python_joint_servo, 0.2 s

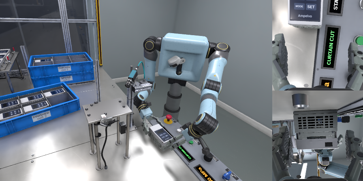R joints -1 -4 105 51 -59 120, 499 -63 844, 62 69 -38, -74 67 1, 94. L joints 62 -8 32 20 -108 -120, 586 74 882, -31 -35 -89, -75 66 0, 104. Torso joints 441. Camera 1222 16 1486, -85 -25 -47, -31 95 5
right.servo_j([-0.018, -0.066, 1.826, 0.893, -1.026, 2.097])
right.gripper.move(0.094)
left.servo_j([1.090, -0.140, 0.565, 0.344, -1.880, -2.098])
left.gripper.move(0.104)
torso.move(0.441)

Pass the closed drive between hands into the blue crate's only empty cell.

right.servo_j([-0.107, -0.012, 1.971, 0.917, -1.051, 2.157])
left.servo_j([1.132, -0.192, 0.457, 0.331, -1.806, -2.080])
